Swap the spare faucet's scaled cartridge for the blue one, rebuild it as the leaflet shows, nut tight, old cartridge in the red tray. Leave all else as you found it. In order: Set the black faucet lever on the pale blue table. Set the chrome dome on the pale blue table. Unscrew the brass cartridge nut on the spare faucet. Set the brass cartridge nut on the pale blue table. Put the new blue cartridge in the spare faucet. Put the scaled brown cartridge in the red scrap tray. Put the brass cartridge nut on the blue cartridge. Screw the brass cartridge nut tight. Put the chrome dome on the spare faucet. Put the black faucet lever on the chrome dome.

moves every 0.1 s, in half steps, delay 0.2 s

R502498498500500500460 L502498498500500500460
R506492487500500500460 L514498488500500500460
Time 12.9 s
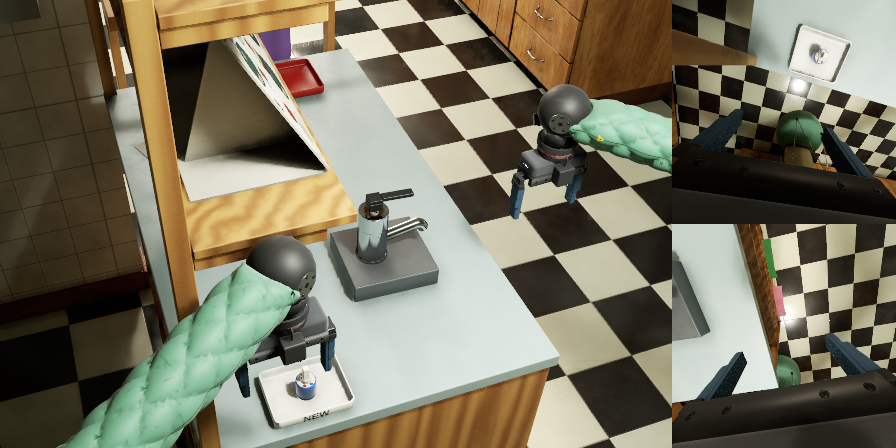C543 R600762539500600500592500538110e713723485 L487744426500600500592500539110e423707319

R511484467500500500460 L532498474500500500460
R516474442500500500467 L558496464500498500460
R521466420 L584494461500498502475
R525464411 L602494478500496502500e508472556
R526462405 L611494504500494500500e518462587
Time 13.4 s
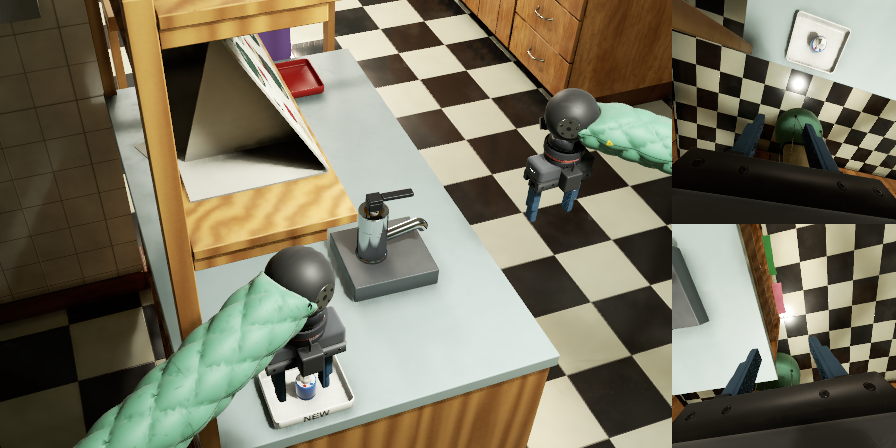C543 R601759531500600500592500539066e717723484 L495744421500600500592500540046e423707318

R526464405 L607494527500492500500e523460606
R526460403 L607496542500492498500e533460620
R526460405 L607496544500490498500
R523462408e524490487 L605494543500490500500
R519468420e520486489 L601494541500492500500
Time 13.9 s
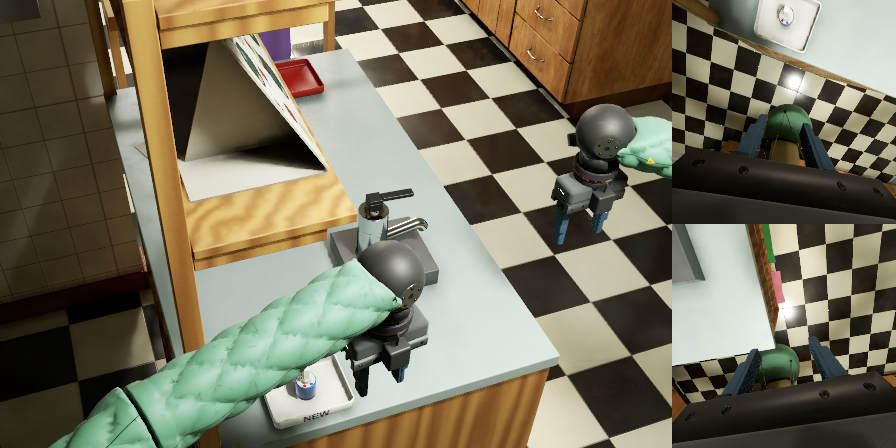C543 R608750506500600501592499539066e727720479 L522744426500600500589500545046e428697339

R515474439 L597494540500492498500
R507484463 L582496534502492498500
R502492484 L561496527502494498500
L536496513e525490540
hold
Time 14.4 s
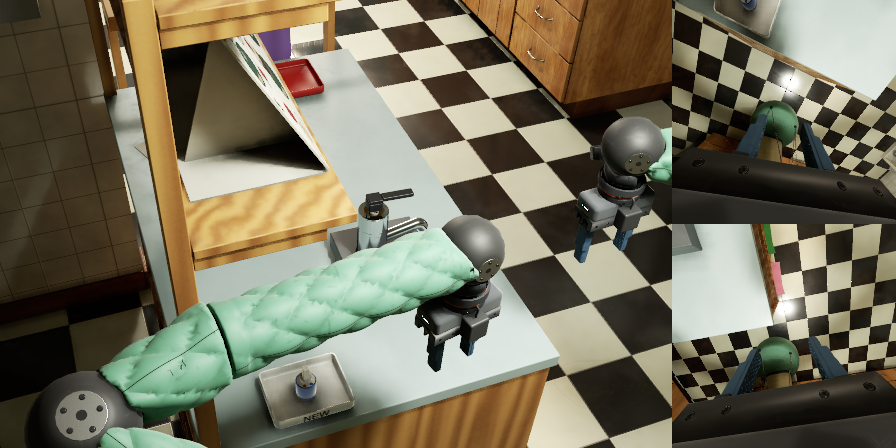C543 R612744491500600500592500539066e733716475 L547743436499600500585501552046e440688366

hold
hold
L498498498500500500500
hold
hold
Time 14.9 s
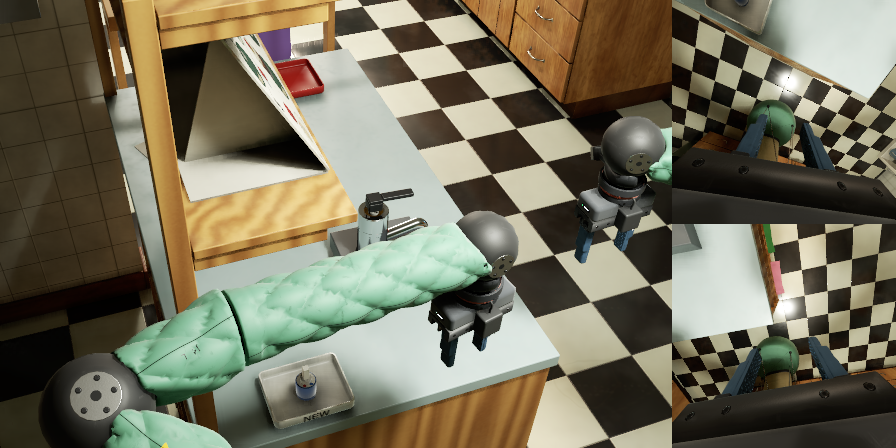C543 R612744491500600500592500538066e733716475 L550743437500600500585500553046e443686371

R499494496
hold
hold
hold
hold
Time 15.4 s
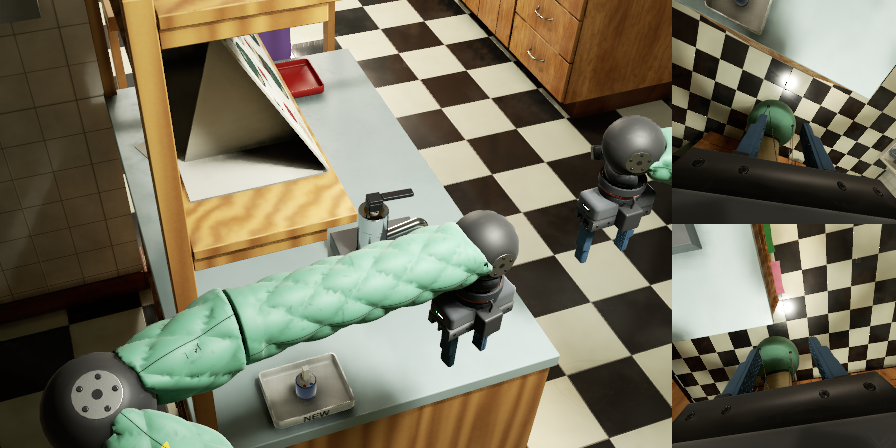C543 R612744491500600500592500538066e733716475 L550743437500600500585500553046e443686371

hold
B500498501
B501495504
B502491507
B503488509
B504484511
B505480514
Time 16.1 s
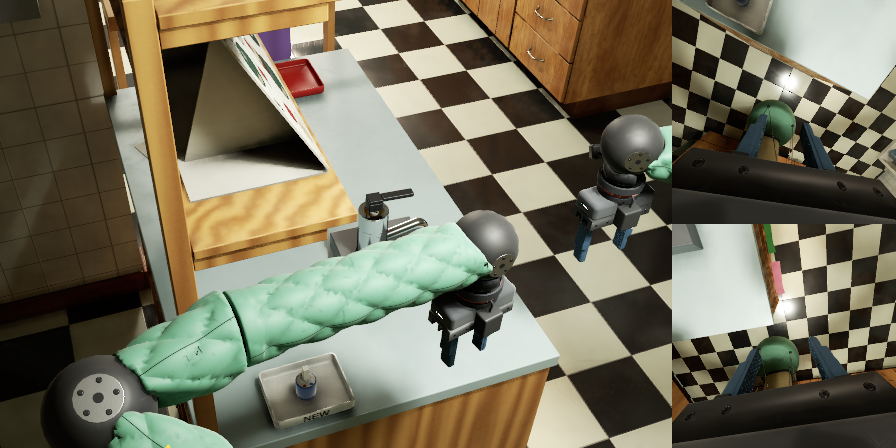C543 R611743492500600500592500539066e733716478 L550743438500600500584500554046e444686370

L502498498 B505477516
B506474519
B507470521
B508467523
B508464526
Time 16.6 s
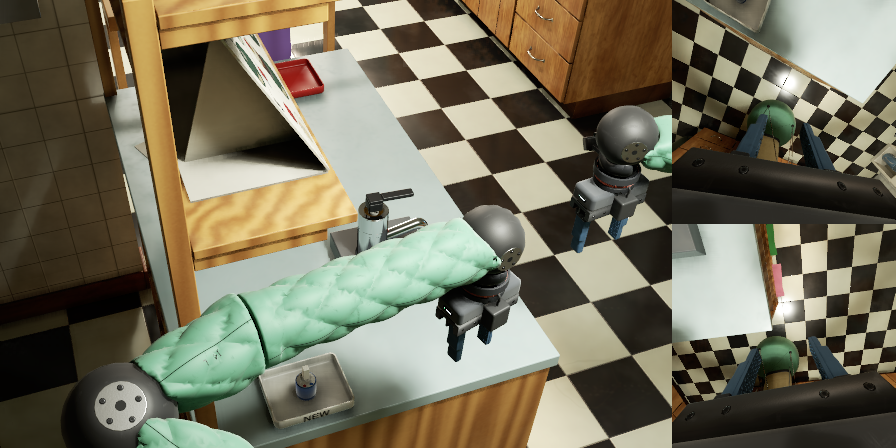C543 R611744498500600500590500544066e733716490 L553743440500600500581500558046e451686368

B509461528
B510458530
B511455532
B512453533
B513449536
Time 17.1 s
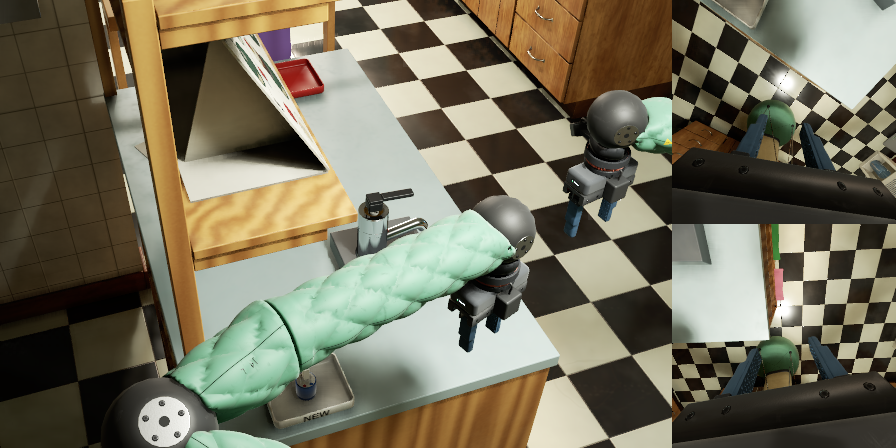C543 R609743508500600500585500553066e732716512 L557743446500600500576500566046e462686363

B513447538
B514445540
B515443541
B515441542
B515441543
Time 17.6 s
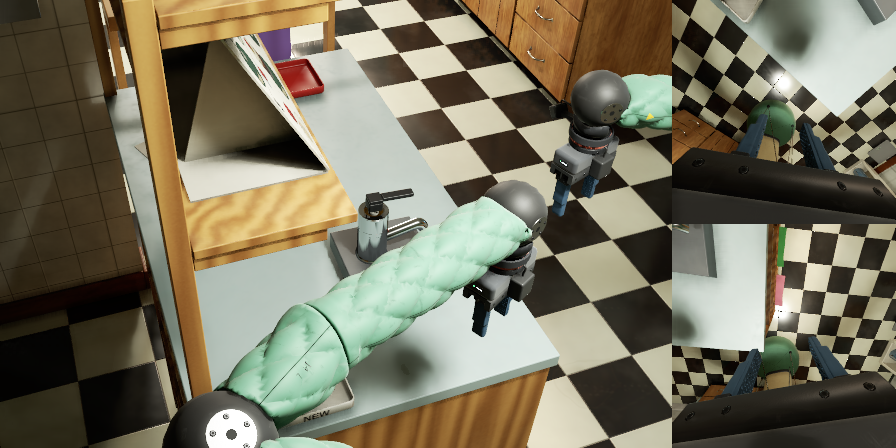C543 R606744523500600500577500563066e727716542 L562743454500600500566500575046e479686359

B516438545
B516437545
B517435546
B517435546
B517434548
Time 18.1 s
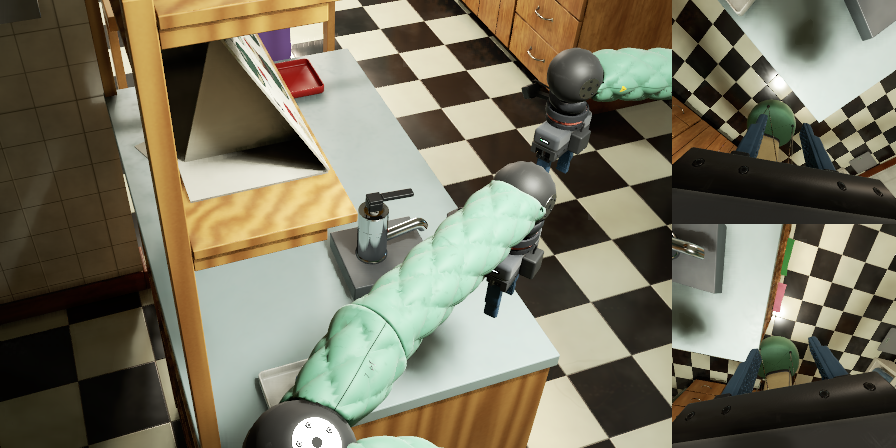C543 R599744539500600500566500575066e715716578 L567743464500600500554500584046e500686358

B517434548
B517433548
B517433547
B518433548
B518433549
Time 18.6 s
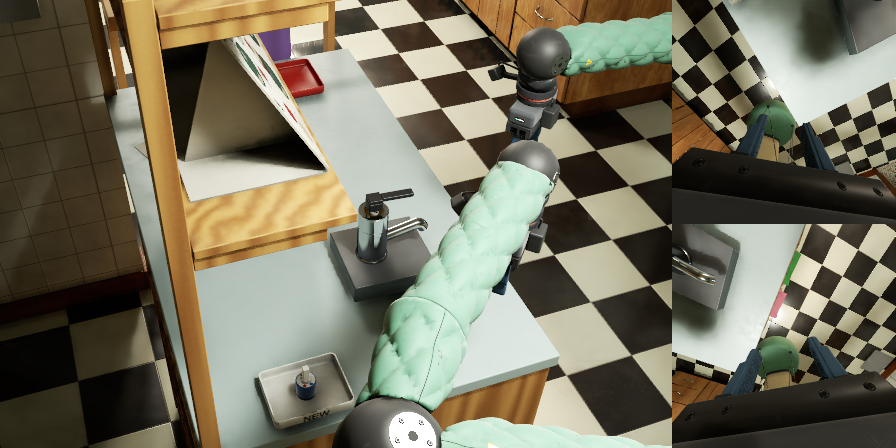C543 R589744555500600500552500585066e696716613 L570743476500600500538500592046e522686359

B517433548
B517433548
B517436546
B517435547
B517435547
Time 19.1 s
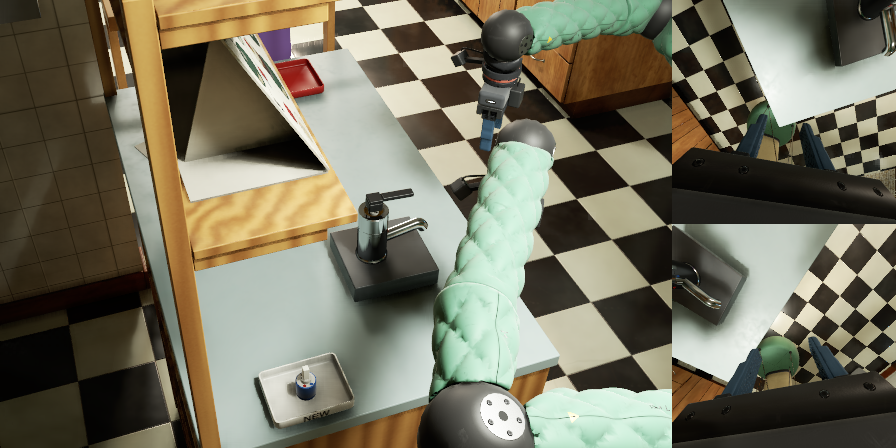C543 R575744570500600500537500593066e671716646 L571743488500600500522500598046e544686365

B516436546
B515440542
B515441542
B515443542
B514446539
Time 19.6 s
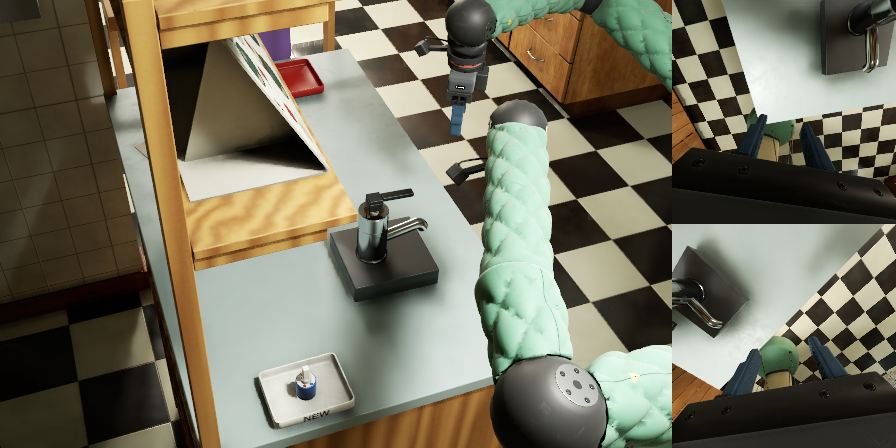C543 R561744581500600500521500598066e643716672 L570743500500600500505500600046e564686374

B514446538
B513449536
B512450536
B511454533
B511456531
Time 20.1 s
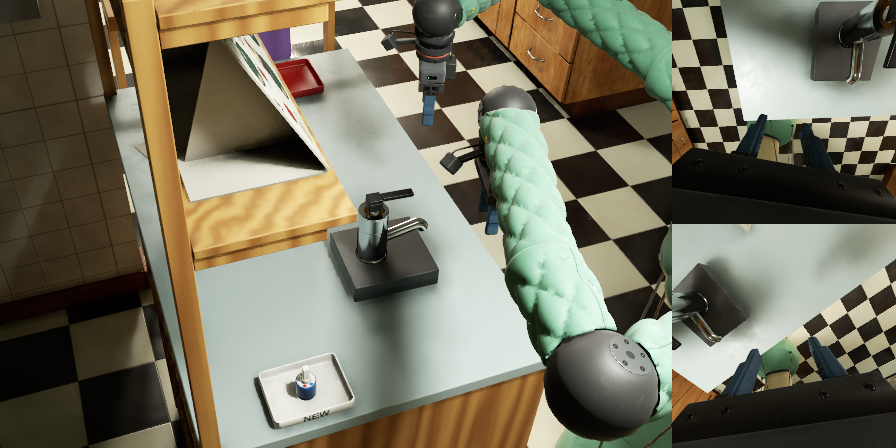C543 R547744588500600500507500600066e615716690 L567743509500600500491500600046e579686384

B510459529
B509463528
B509466525
B508468523
B507471521
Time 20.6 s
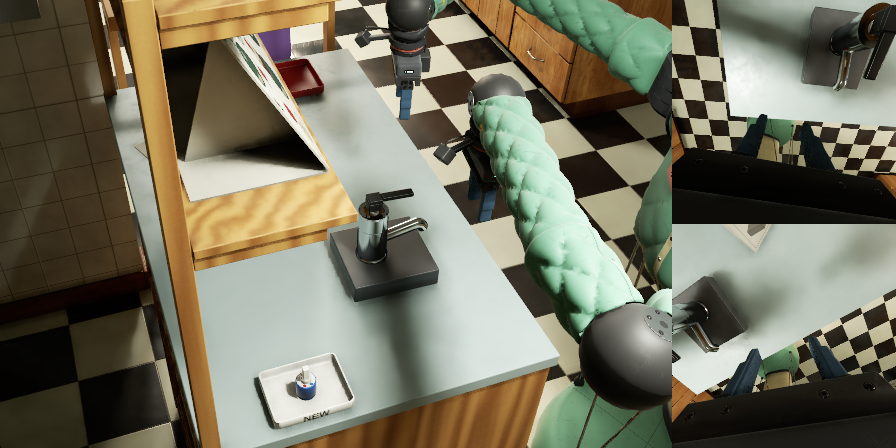C543 R535744593500600500495500600066e591716701 L564743517500600500480500598046e591686393

B505475518
B505478515
B504481513
B504485511
B503489508
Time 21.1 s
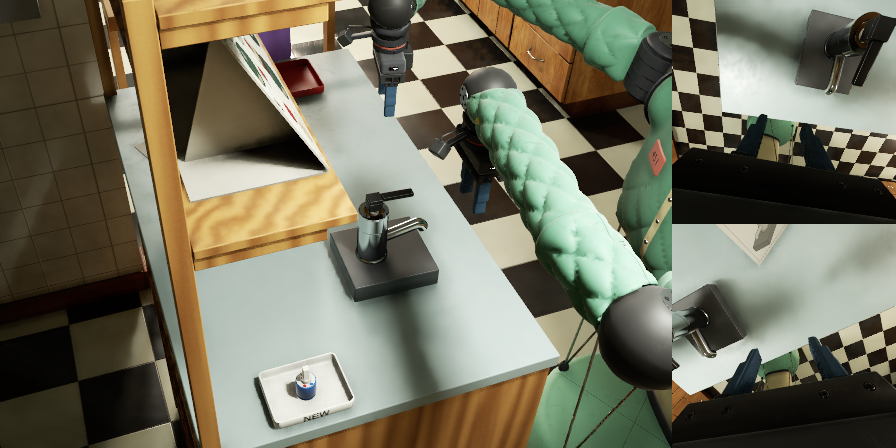C543 R528744595500600500488500599066e576716707 L562743521500600500473500596046e597686400

B502493505
B501496503
hold
hold
hold
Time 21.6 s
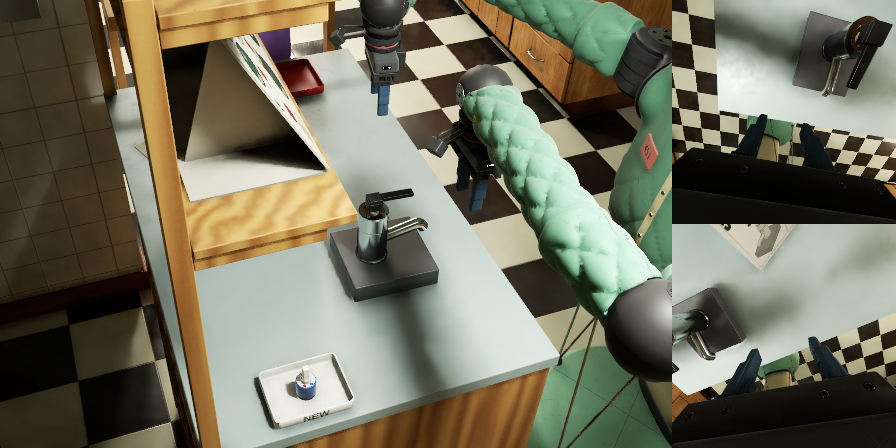C543 R524744596500600500486500599066e570716709 L561743523500600500470500595046e599686402

L498498500
L481498505
L460498512
L434498521
L415498526
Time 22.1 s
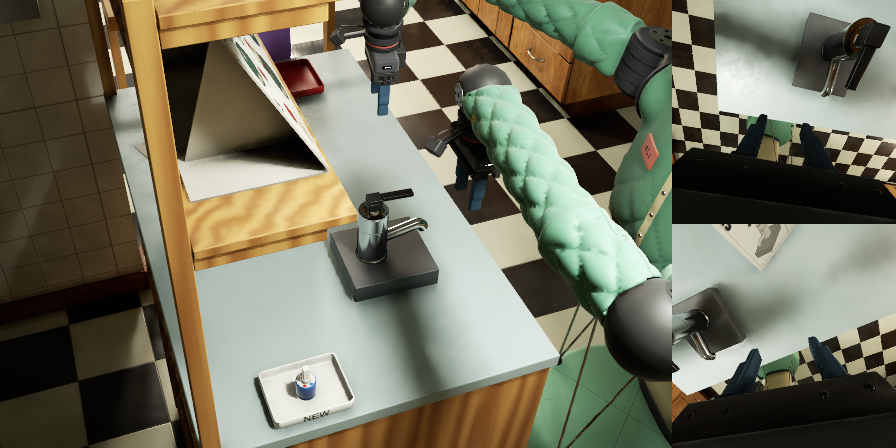C543 R525744596500600500486500599066e570716710 L560743523500600500470500595046e598686403

L403496529e448506551
L401498528e450506553
L405496527e450508555
L414498524e454512552
L428496520
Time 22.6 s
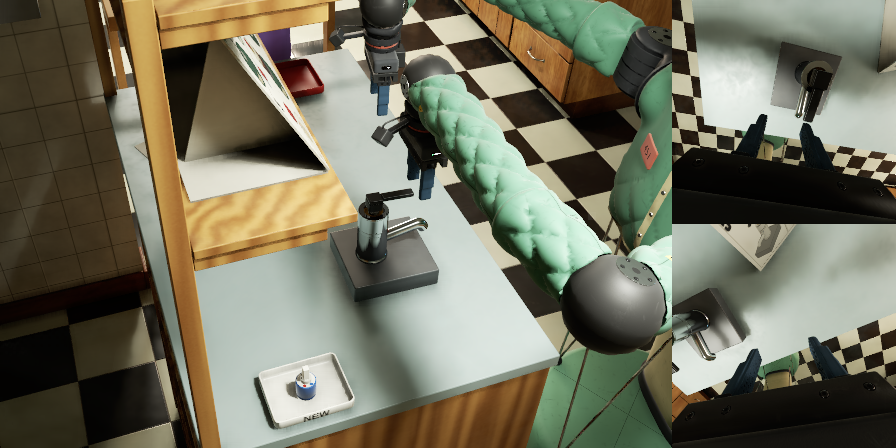C543 R524744596500600500486500599066e570716709 L537743530501600500470500595046e587687414

L454498514
L477496507
hold
hold
hold
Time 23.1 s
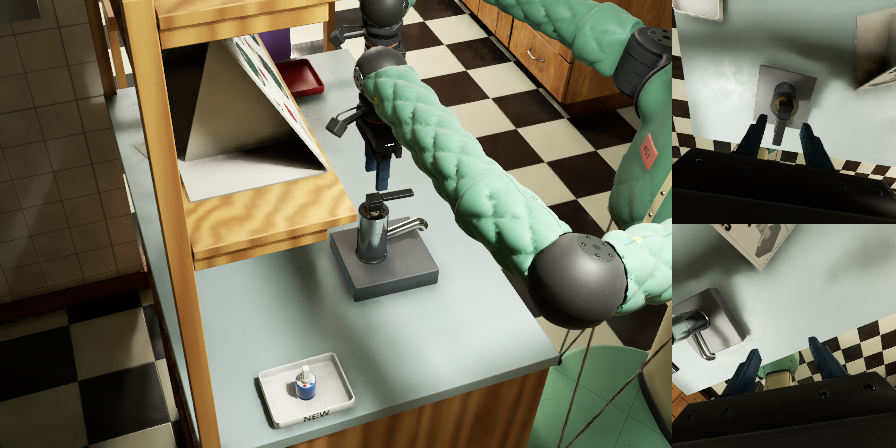C543 R524744596500600500486500599066e570716709 L521743535501600500470501595046e580688423

hold
hold
L505496497
hold
hold
hold
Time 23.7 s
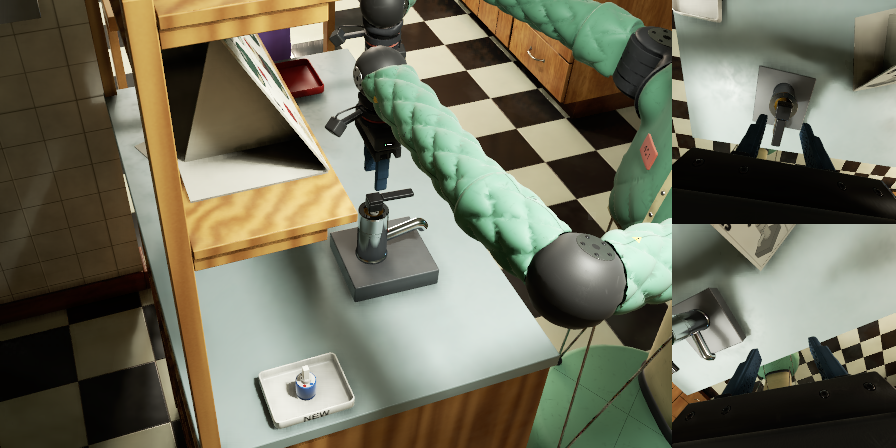C543 R524744596500600500486500599066e570716709 L521743535500600500470500595046e580688423

L502516498499498504500
L502536498499498506500
L502550498499498506500
L502552498e488526502
L502548498
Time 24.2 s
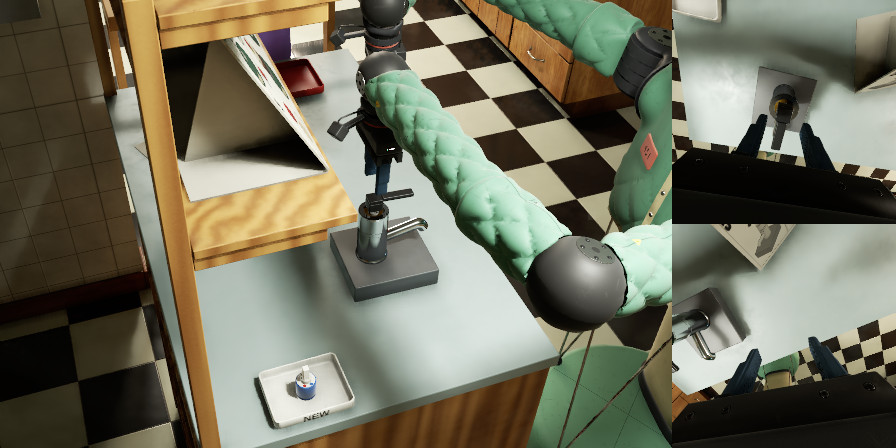C543 R525744596500600500486500599066e570716709 L521746535498600499469500595046e580689423

L502540498
L502522498
L502508498
hold
L504498499
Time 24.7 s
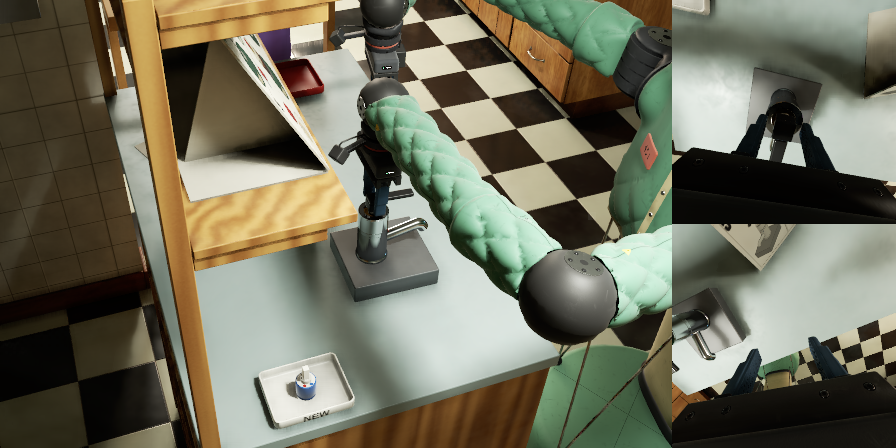C543 R524744596500600500486500599066e570716709 L521758535497600499469500595046e578694422

L504496499500500500466
hold
hold
L502498498
hold
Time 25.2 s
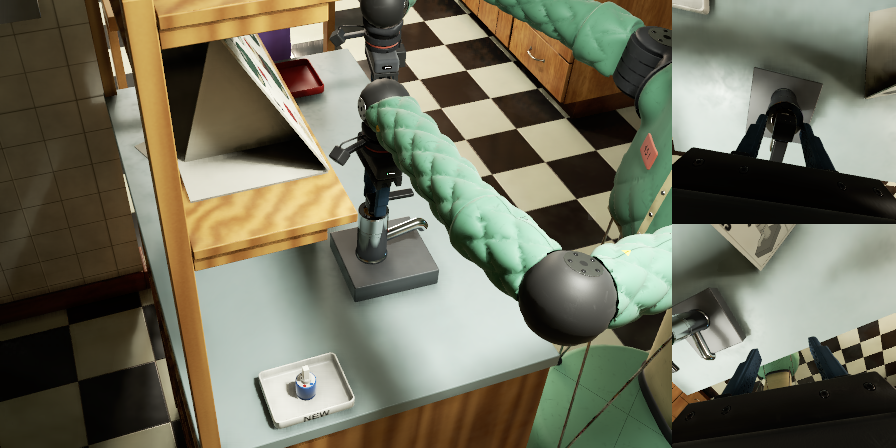C543 R524744596500600500486500599066e570716709 L521758535497600499469500595045e578694422

hold
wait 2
L502478498
L503458496
L506444487500500502500
L512446471499500506500e520478485
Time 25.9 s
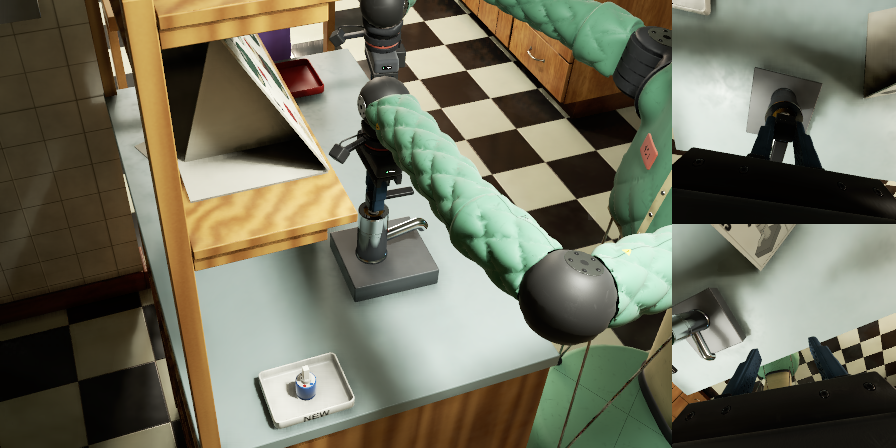C543 R524744596500600500486500599066e570716709 L521756535497600499469500595025e579694422

L524474443496500512500
L534506418494500515500
L538526406494500517500
L538532406494500517500e559522426
L536546416496500516500e554528435
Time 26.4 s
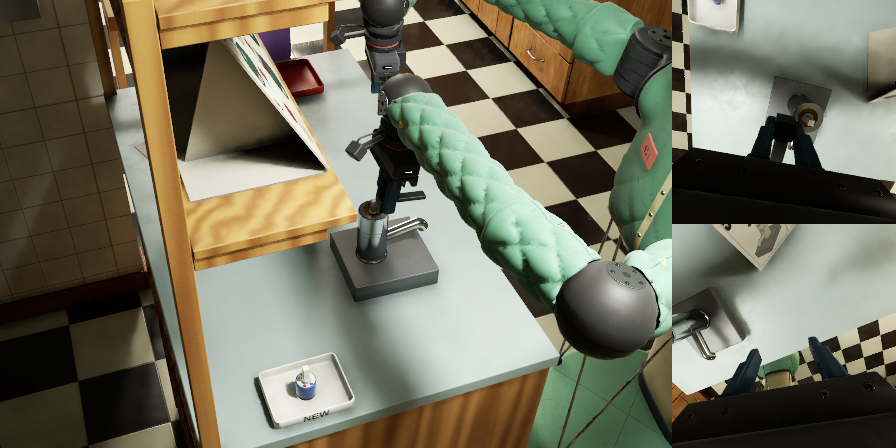C543 R525744596500600500486500599066e570716709 L526750522488599496469500595025e587690413

L531560428496500514500e546536444
L522572447497500510500
L515578464497500506500
L508566483497500504500
L505550493
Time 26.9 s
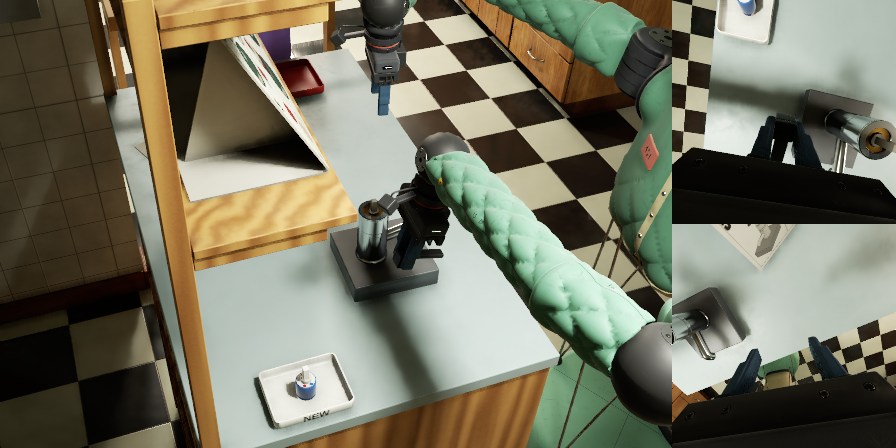C543 R525744596500600500486500599066e570716710 L533766504476597493469500595025e601697396

L504522499
L504506501
hold
hold
L500522498e489510507
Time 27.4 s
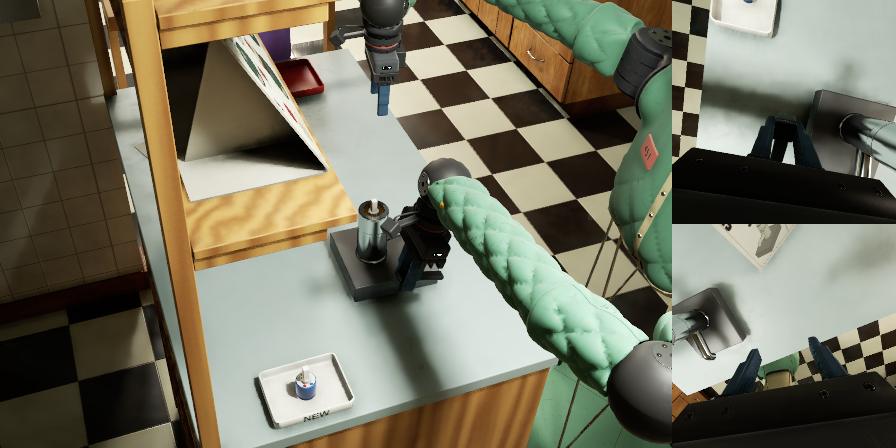C543 R524744595500600500486500599066e570716709 L534775502475596492469500595025e602703394

L500550498e485524506
L500572500e481540503
L502580500e479548505
L502572498e483538504
L502556498
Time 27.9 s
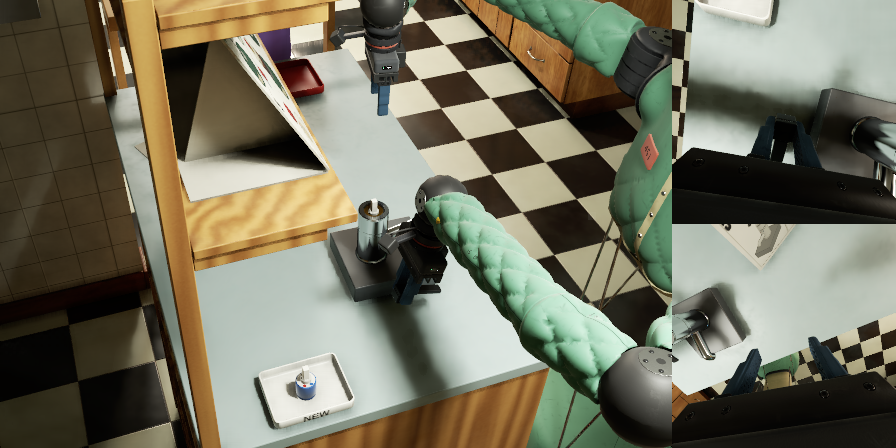C543 R524744596500600500486500599066e570716709 L533786502475597492469500595025e600707395

L502530498
L504512501502500500510
hold
hold
hold
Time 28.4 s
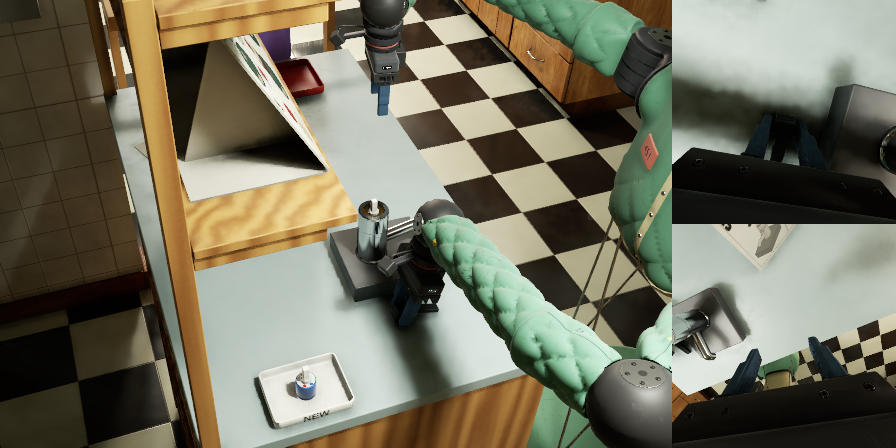C543 R525744595500600500486500599066e570716710 L533797502475597492469500595035e598713395

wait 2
L502474498500500498500
L502450498501500496500
L504422501501500494500e503468505
L506404501503500492500e510458501
L504394501503500492500e510456503
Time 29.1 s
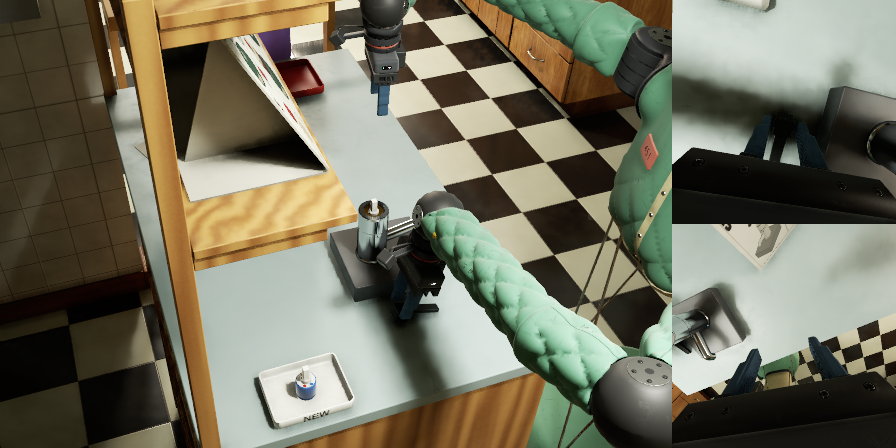C543 R524744595500600500486500599066e570716710 L534790502477597493469500595035e599711394

L504390503503500490500e505460509
L498392514503500490500e493460519
L492396527504500488500e482458530
L483410548504500486500
L474426567504500486500
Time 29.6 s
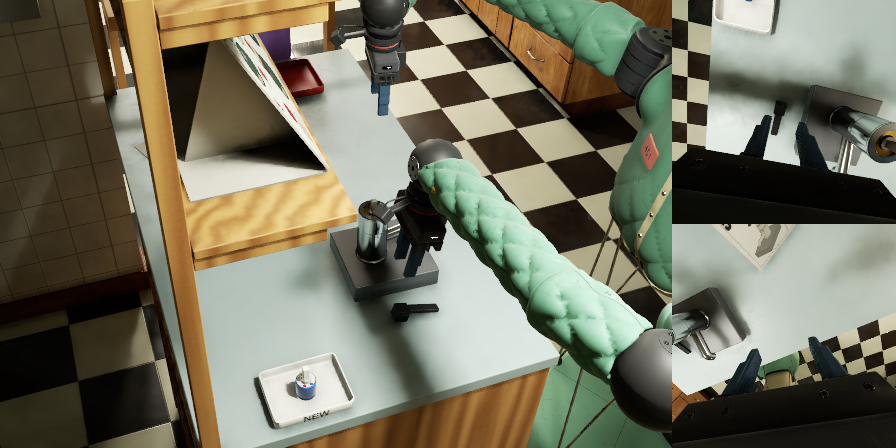C543 R525744595500600500486500599066e570716710 L533763504484599495469499595035e602699395

L468452584504500488500
L465474592504500488540e425488584
L465490592504500488540e427494585
L466498584503500490540
L478516553503500496540
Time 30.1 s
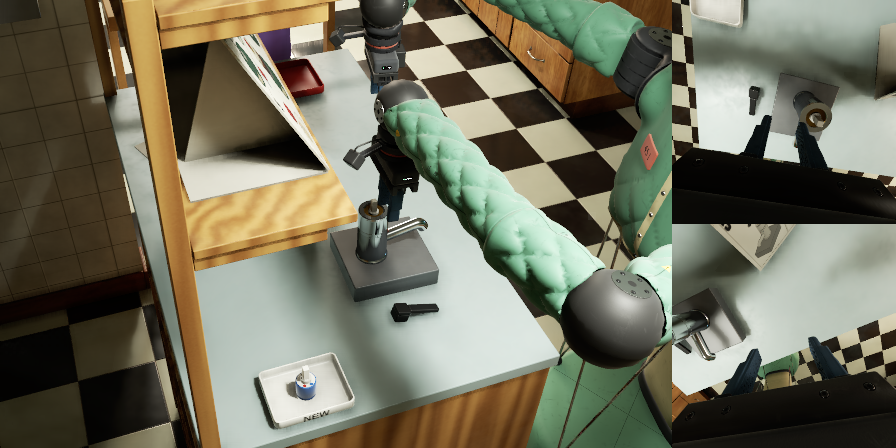C543 R524744596500600500486500599066e570716709 L525750524496600499469500595035e589691411

L490528527502500498540
L499522506502500500526
hold
hold
hold
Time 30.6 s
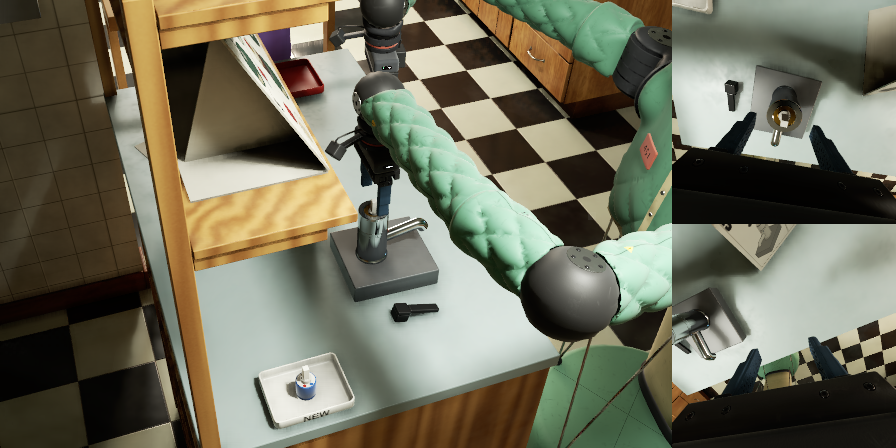C543 R524744595500600500486500599066e570716709 L521754535500600500469500595075e579693422

hold
hold
hold
hold
hold
L502512498
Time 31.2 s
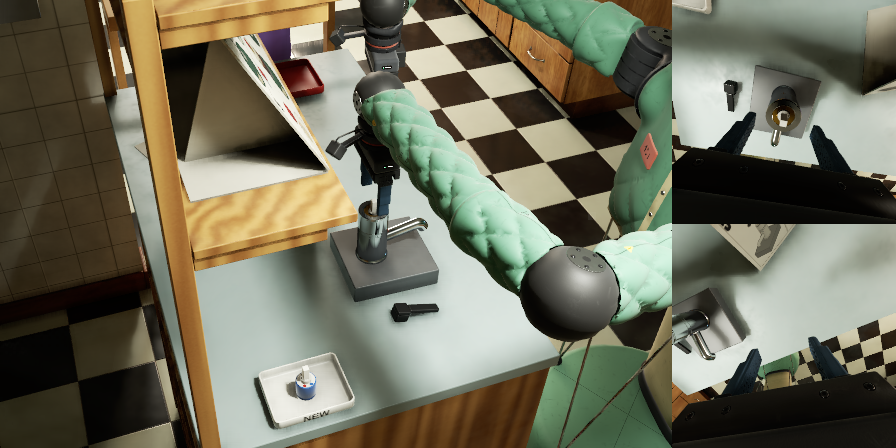C543 R524744596500600500486500599066e570716709 L521754535500600500469500595076e579693422

L502528498
L502540498
L502540498e487524508
L504536499e489520507
L504530499
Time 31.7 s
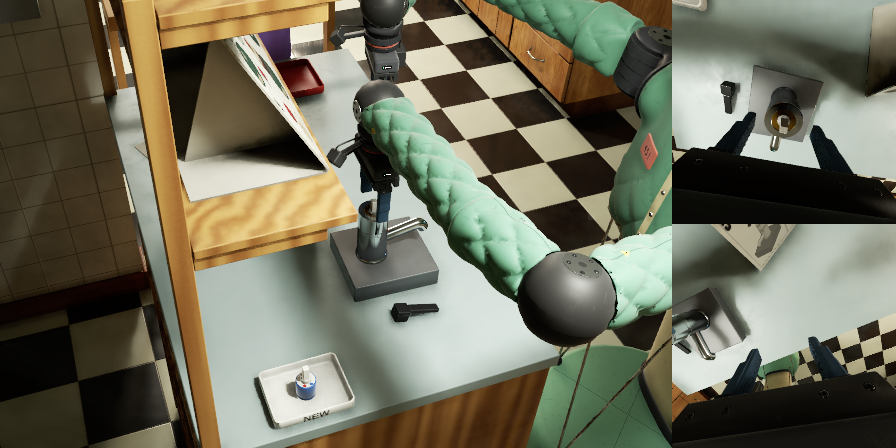C543 R524744596500600500486500599066e570716709 L521760535500600500469500595076e578695422

L502516498
L502506498
hold
L502498498500500500466
hold
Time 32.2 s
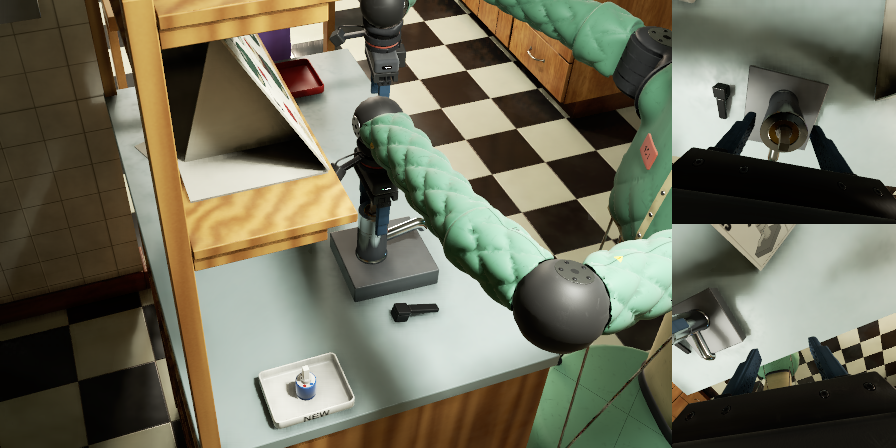C543 R524744596500600500486500599066e570716709 L521766535500600500469500595076e577698422

hold
hold
hold
hold
L504476499
R503496496500504500500 L504452499
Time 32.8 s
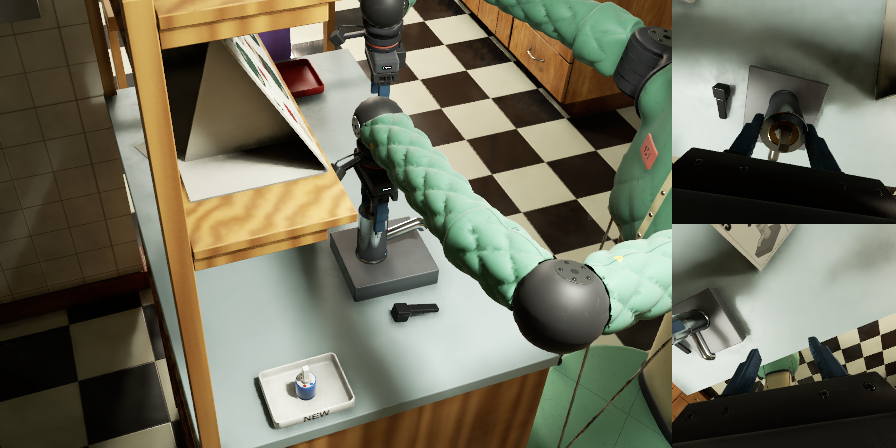C543 R524744596500600500486500599066e570716709 L521767535500600500469500595056e577698422

R504496488500522500500 L502436498
R503498478500544500500 L503434496e503474508
R501500464500570500500 L506434489
R499500453500592500500 L510436475
R499500449500602500500e469484459 L522466443
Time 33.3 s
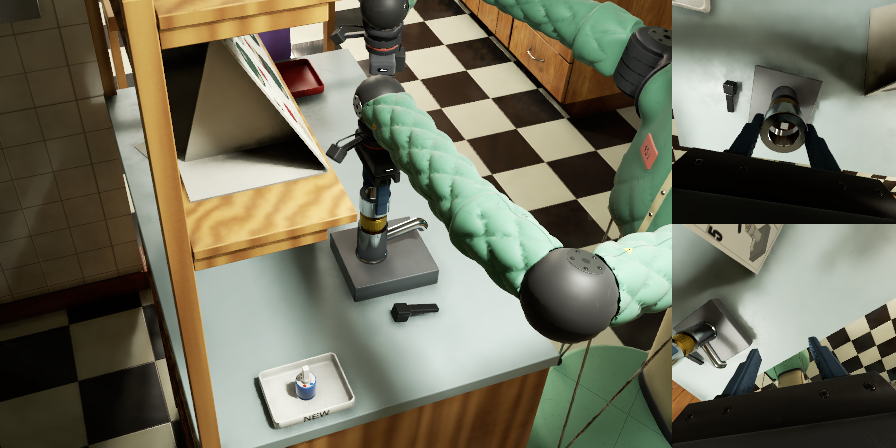C543 R524744593501600500508500600066e569715708 L521754535500600500469500595056e579693422

R499500447500608500500e471478460 L535494410
R502500446500608502500e472478458 L542512393
R501500448500606502500 L542514391
R499500451500608500500 L541516395e565528426
R499500451500608500500 L541520397e569528429
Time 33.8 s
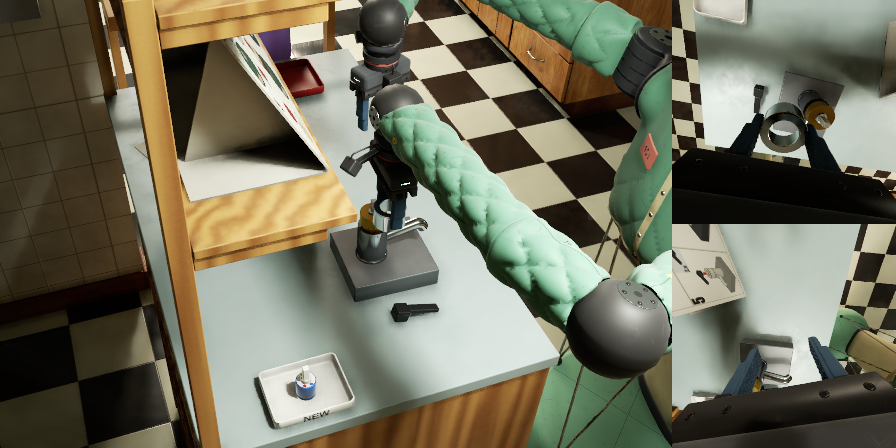C543 R524745580500600500584500554066e562710699 L528750516500600501469499595056e590692408

R499500451500606500500 L540526401e568534433
R501502450500606502500 L538538402e565542439
R499500449500608502500 L534560414e556546449
R499500449500608500500 L526578431
R499500451498608500500 L518596456
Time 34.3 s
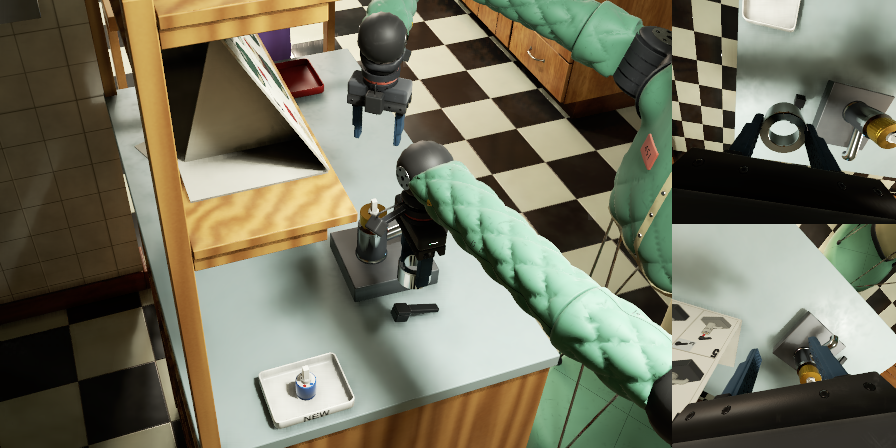C543 R523746567500600500592500461066e556704689 L537758489500600501469499595056e610700388

R499502453500608502500e479478451 L510606475
R498500455500606502500e483470451 L505604495
R499500453500608500500e483472451 L504600501
R501500454498606500500e483476449 L504576503
R501500454500606500500 L502554502
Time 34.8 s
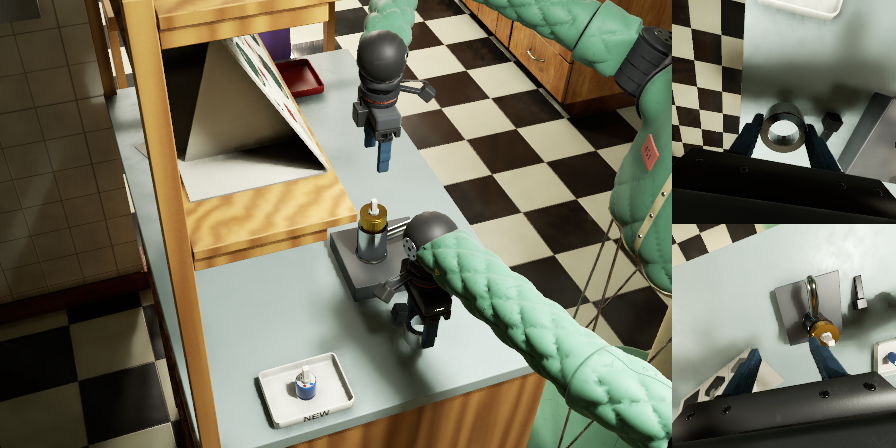C543 R522746554500600500519500402066e552697677 L540785480500600500469500595056e617713381

R499500453500606502500 L502528502
R501502454500606502500 L502510502500500500510
R501510454498606500500
R500518458498600500500e487484448
R500528470500572500500
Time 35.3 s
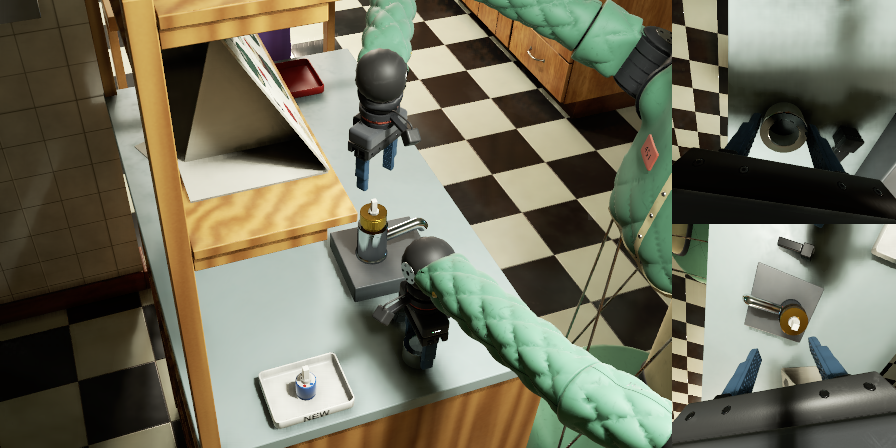C543 R521748540500600501430500429066e549689665 L541796480500600500469500595066e616718381

R501532482500544500500
R501524496
hold
R502498502500500502500
hold
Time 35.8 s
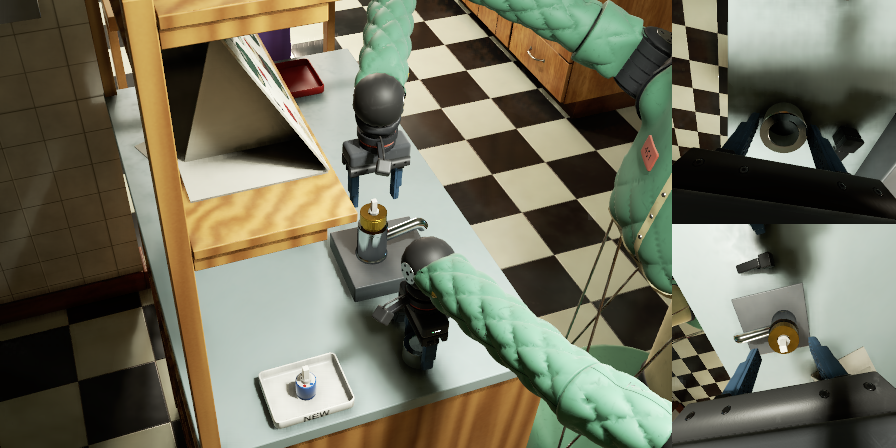C543 R521755534500600500405500468066e547687658 L541796480500600500469500595066e616718381

hold
hold
hold
R501496506 L501496504
L501496506
hold
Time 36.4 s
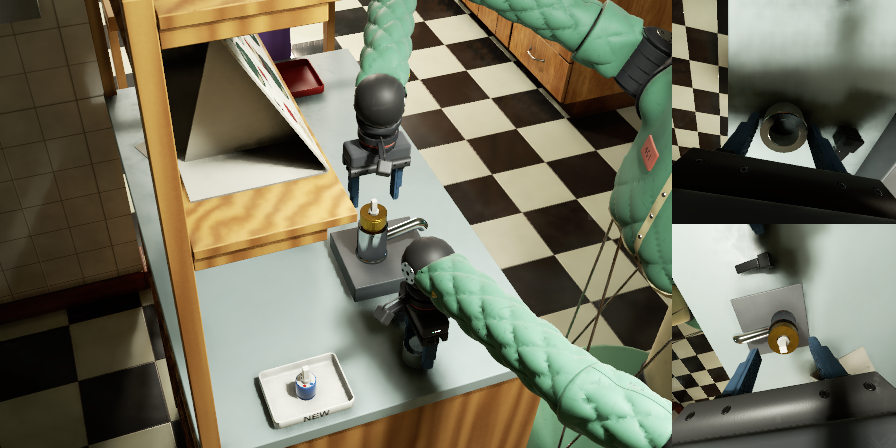C543 R521755534500600500405500468066e547687658 L541795480500600500469500595066e616718381

hold
R504498503
hold
R502506502 L502486502e491492507
R502520502 L502466502
R504534503 L502440502
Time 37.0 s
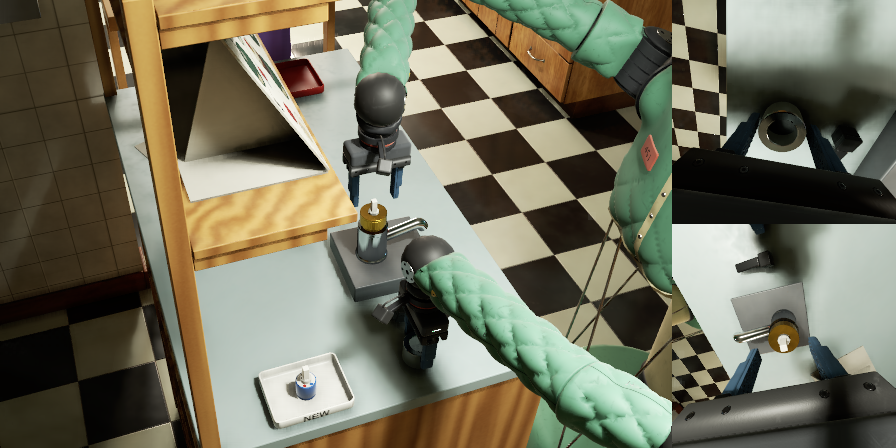C543 R521755535500600500405500468066e547687658 L541795481500600500469500595066e615718381

R504540503498500500500 L502420502
R502540502 L502408502e499466508
R502536502 L502404502
R502522502 L502418502
R502510502 L502438502
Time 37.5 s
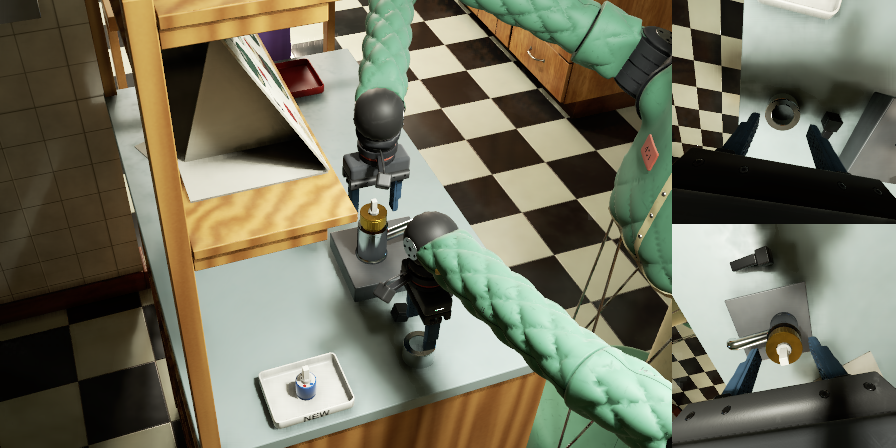C543 R521763535500600500405500468066e545691658 L540780481500600500469500595066e617711381

L502458502
hold
R502498502
hold
R502498502500500500470
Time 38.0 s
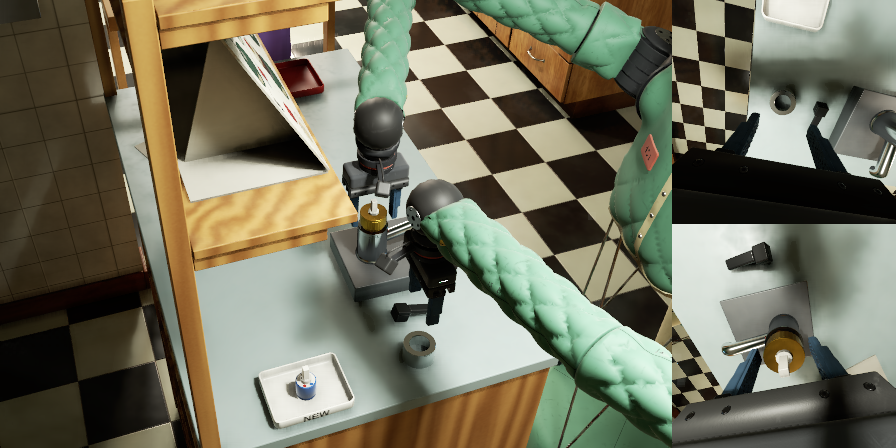C543 R521767535500600500405500468066e545693658 L540766481500600500469500595066e618706382

hold
hold
hold
hold
hold
hold
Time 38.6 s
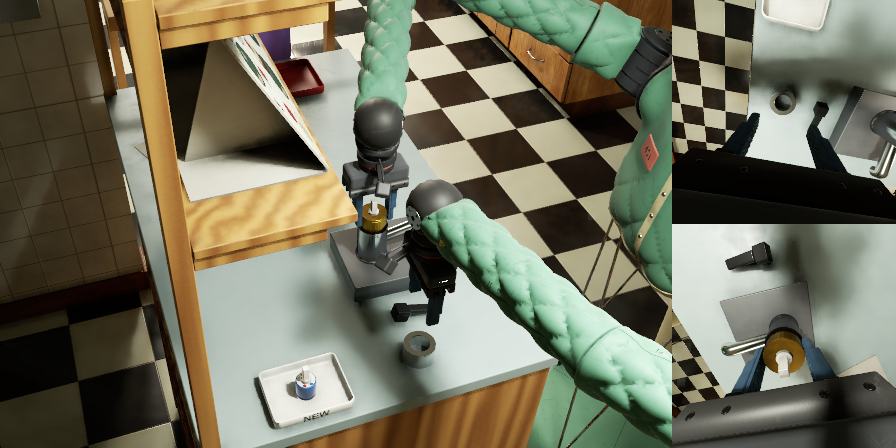C543 R521767535500600500405500468050e545693658 L541766481500600500469500595066e618706382

hold
hold
L502496502
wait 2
R502496502500456500500
R502496502500410500500e491526495
R502496502500388500500
R502496502500384500500
R502496502500386500500
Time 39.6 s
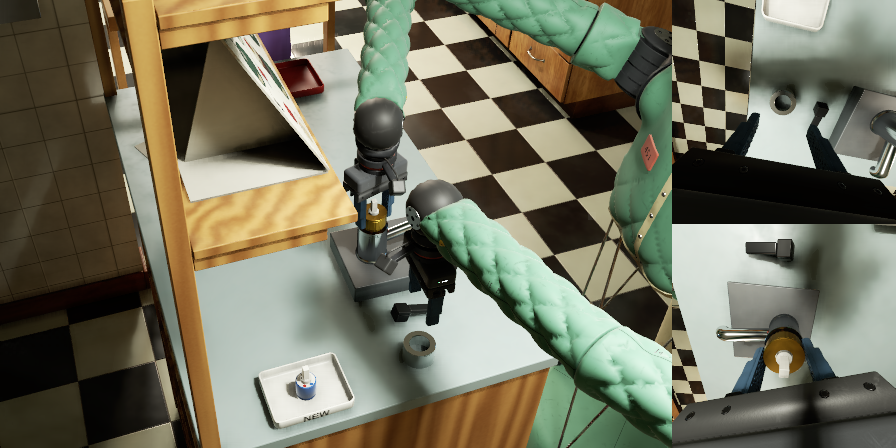C543 R521767535500600500426500433050e544695658 L540766481500600500469500595066e618706382

R502496502500386500500e491528495
R502496502500384500500
R502496502500384500500
R502496502500388500500
R502496500500388500500e491524491
